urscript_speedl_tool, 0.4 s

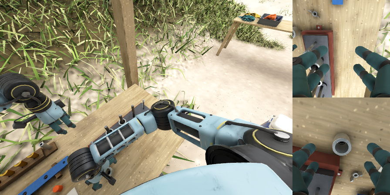R -188 587 52, -1 100 1, -47 1 -88, 85, tips 19 -50 131, 19 51 132, -19 51 131, -19 -50 131. L -347 428 205, 0 100 0, -73 0 69, 45, tips 18 31 131, 19 -31 131, -19 -30 131, -19 31 131. Base. Camera 676, 0 77 64, 100 0 0

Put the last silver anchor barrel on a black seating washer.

speedl(in_tool([0.001, 0.001, 0.067, 0.00, 0.00, 0.00]), a=5) # right
rq_move(115) # right
set_thumb([0.000, 0.034, 0.000]) # right
set_index([0.000, -0.030, 0.000]) # right
set_middle([0.000, -0.036, 0.000]) # right
set_ring([0.000, 0.033, 0.000]) # right
speedl(in_tool([0.176, 0.057, 0.062, 0.00, 0.00, 0.00]), a=5) # left
rq_move(183) # left
set_thumb([0.000, -0.009, -0.002]) # left
set_index([0.000, 0.014, -0.003]) # left
set_middle([0.000, 0.016, -0.003]) # left
set_ring([0.000, -0.016, -0.003]) # left
set_base([0.000, 0.000, 0.000])
